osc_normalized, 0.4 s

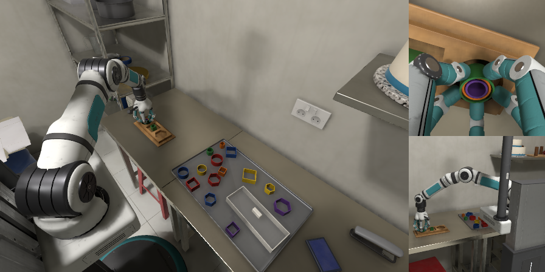R 496 542 838, 0 0 -100, 55 83 0, 36, tips 0 -25 146, 24 -8 146, 15 21 146, -15 21 146, -24 -8 146. Base. Camera 140 -377 1595, 49 54 -69, 76 -65 3

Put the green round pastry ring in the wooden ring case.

[0.000, 0.002, -0.001, 0.000, 0.000, 0.000, 0.50, 0.000, -0.027, 0.008, 0.020, -0.007, 0.006, 0.022, 0.023, 0.008, -0.020, 0.027, 0.008, -0.032, -0.015, 0.009, 0.000, 0.000, 0.000]
